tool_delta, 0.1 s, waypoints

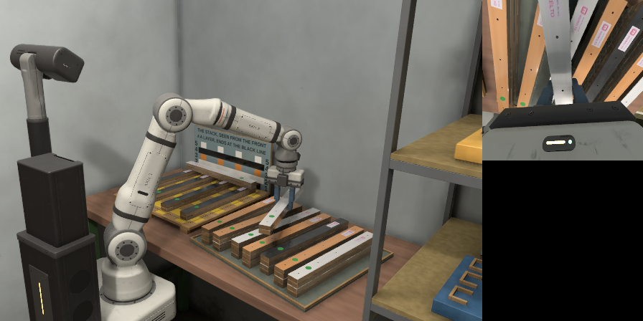R 153 558 1312, -1 100 -1, 93 0 -37, 34. Base. Camera 694, 1 30 95, 100 -2 0

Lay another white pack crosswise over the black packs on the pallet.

R528450499500500484466 B500500500
